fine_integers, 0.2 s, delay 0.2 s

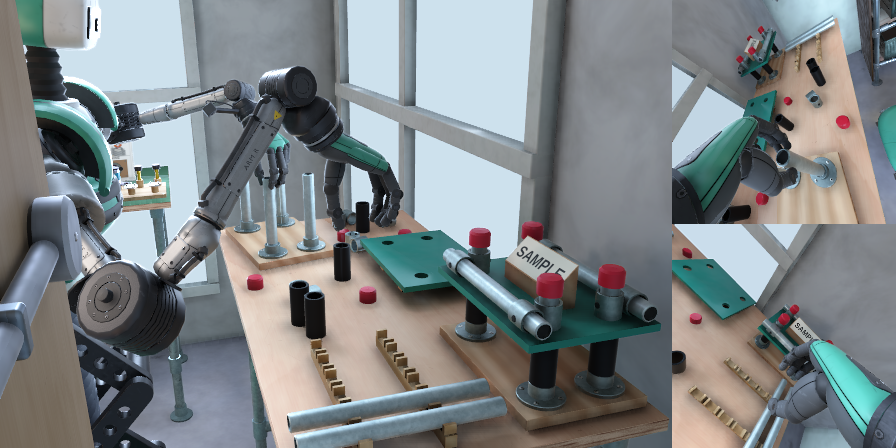R 461 -348 283, 0 0 -100, 99 16 0, 44, tips 15 18 125, 21 77 126, 3 76 126, -13 77 122, -28 79 109. L 438 236 199, 0 1 -100, -47 88 1, 28, tips 16 -27 124, 24 -69 125, 6 -70 125, -10 -40 65, -21 -39 58. Base. Camera 183 -1182 566, 27 91 -32, 96 -29 -3
46092,-34822,28282,20361,23888,43,4383,1511,1759,12473,2136,7654,12556,339,7631,12572,-1258,7680,12204,-2761,7850,10909,43758,23647,19946,-7593,30460,216,2796,1583,-2658,12389,2366,-6889,12469,649,-7019,12499,-966,-3998,6511,-2120,-3943,5830,0,0,0

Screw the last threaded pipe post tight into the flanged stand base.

46188,-34888,28214,20367,23890,41,4410,1518,1741,12473,2135,7723,12554,342,7635,12569,-1255,7632,12200,-2768,7864,10909,43659,23423,19922,-19685,24504,89,3031,1475,-2546,12487,2364,-6984,12567,649,-6925,12599,-966,-3997,6611,-2120,-3943,5930,-11,1,0
